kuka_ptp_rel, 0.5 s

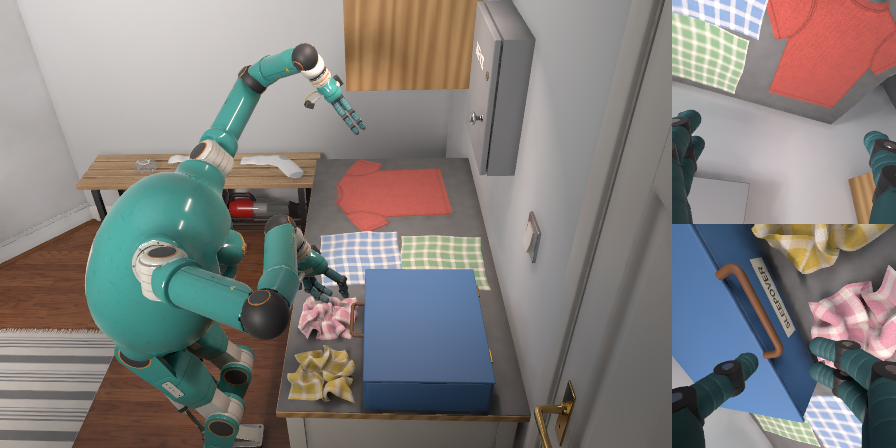R joints 110 65 -74 138 69 -89 -58, 439 -117 159, 50 1 -87, -80 38 -46, 41, tips 0 -30 145, 12 29 146, -12 29 146. L joints 142 101 -80 112 -85 101 150, 464 381 401, 49 19 -85, -35 94 1, 126, tips 0 75 145, 12 -74 147, -12 -74 147. Torso joints 420. Base. Camera 553 -1212 1187, -7 80 -59, 100 6 -4

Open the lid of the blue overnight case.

R: PTP_REL {A1 -3.14, A2 4.27, A3 -5.85, A4 4.26, A5 -14.94, A6 2.79, A7 -15.21}
R: GRIP(44.4)
